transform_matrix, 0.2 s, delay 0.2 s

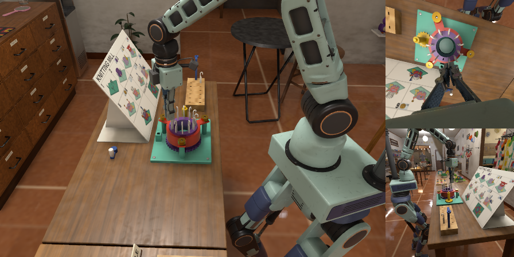R 370 -294 1011, 0 0 -100, -17 98 0, 2. Base. Camera 532 463 1573, -24 -74 -63, -95 30 0
matrix: -0.985 -0.174 -0.004 0.370 -0.174 0.985 -0.002 -0.294 0.005 -0.002 -1.000 1.011; gripper: 0.002
base: 0.000 0.000 0.000

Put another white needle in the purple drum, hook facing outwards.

matrix: -0.985 -0.174 -0.004 0.369 -0.174 0.985 -0.003 -0.295 0.004 -0.002 -1.000 0.987; gripper: 0.000
